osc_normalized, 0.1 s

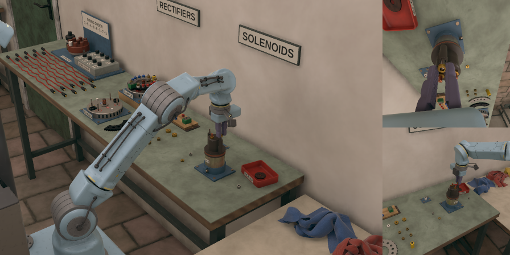R 651 56 173, 0 0 -100, -100 4 0, 13. Camera -399 -1164 1080, 53 70 -48, 79 -61 -1

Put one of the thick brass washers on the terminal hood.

[-0.001, 0.001, -0.017, 0.000, 0.000, 0.000, 0.77]
